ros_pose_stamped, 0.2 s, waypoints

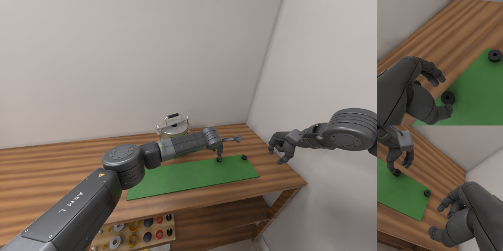R 440 -329 202, 0 0 -100, 100 9 0, 17, tips 15 25 124, 15 71 126, 6 43 75, -10 40 66, -21 39 59. L 588 -173 58, -5 -23 -97, -98 20 0, 42, tips 15 -18 124, 23 -76 126, 6 -75 125, -10 -40 66, -21 -39 60. Base. Head -1 29. Camera 117 -4 553, 84 -1 -55, -1 -100 0
right_pose: {position: {x: 0.4397, y: -0.3290, z: 0.2023}, orientation: {x: 0.675, y: 0.738, z: 0.002, w: 0.001}}
right_gripper: {position: 0.0174}
right_thumb: {thumb_x: 0.0152, thumb_y: 0.0247, thumb_z: 0.1244}
right_index: {index_x: 0.0150, index_y: 0.0710, index_z: 0.1256}
right_middle: {middle_x: 0.0061, middle_y: 0.0432, middle_z: 0.0746}
right_ring: {ring_x: -0.0097, ring_y: 0.0400, ring_z: 0.0657}
right_little: {little_x: -0.0215, little_y: 0.0393, little_z: 0.0592}
left_pose: {position: {x: 0.5880, y: -0.1733, z: 0.0581}, orientation: {x: 0.628, y: -0.769, z: 0.074, w: 0.093}}
left_gripper: {position: 0.0421}
left_thumb: {thumb_x: 0.0151, thumb_y: -0.0184, thumb_z: 0.1242}
left_index: {index_x: 0.0235, index_y: -0.0755, index_z: 0.1259}
left_middle: {middle_x: 0.0059, middle_y: -0.0755, middle_z: 0.1252}
left_ring: {ring_x: -0.0097, ring_y: -0.0398, ring_z: 0.0656}
left_little: {little_x: -0.0214, little_y: -0.0389, little_z: 0.0601}
base: {forward: 0.0000, left: 0.0000, turn_left: 0.000}
head: {pan: -0.009, tilt: 0.513}

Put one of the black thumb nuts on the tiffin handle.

right_pose: {position: {x: 0.4397, y: -0.3282, z: 0.2023}, orientation: {x: 0.675, y: 0.738, z: 0.002, w: 0.001}}
right_gripper: {position: 0.0167}
right_thumb: {thumb_x: 0.0153, thumb_y: 0.0247, thumb_z: 0.1244}
right_index: {index_x: 0.0149, index_y: 0.0699, index_z: 0.1255}
right_middle: {middle_x: 0.0066, middle_y: 0.0433, middle_z: 0.0751}
right_ring: {ring_x: -0.0097, ring_y: 0.0401, ring_z: 0.0655}
right_little: {little_x: -0.0213, little_y: 0.0393, little_z: 0.0593}
left_pose: {position: {x: 0.5883, y: -0.1733, z: 0.0562}, orientation: {x: 0.634, y: -0.764, z: 0.076, w: 0.093}}
left_gripper: {position: 0.0427}
left_thumb: {thumb_x: 0.0154, thumb_y: -0.0181, thumb_z: 0.1246}
left_index: {index_x: 0.0234, index_y: -0.0755, index_z: 0.1259}
left_middle: {middle_x: 0.0059, middle_y: -0.0756, middle_z: 0.1252}
left_ring: {ring_x: -0.0098, ring_y: -0.0399, ring_z: 0.0659}
left_little: {little_x: -0.0210, little_y: -0.0389, little_z: 0.0593}
base: {forward: 0.0000, left: 0.0002, turn_left: 0.000}
head: {pan: -0.013, tilt: 0.513}
